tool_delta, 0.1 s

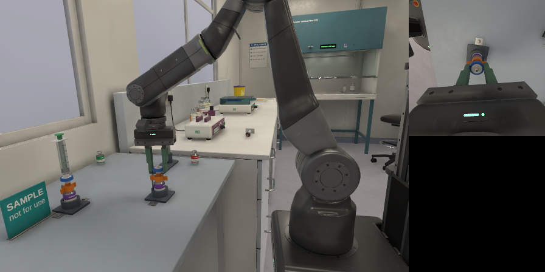R -147 260 715, 0 100 0, -100 0 7, 31. Camera 355, -1 23 97, 100 4 0

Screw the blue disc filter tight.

R500500503500500530469
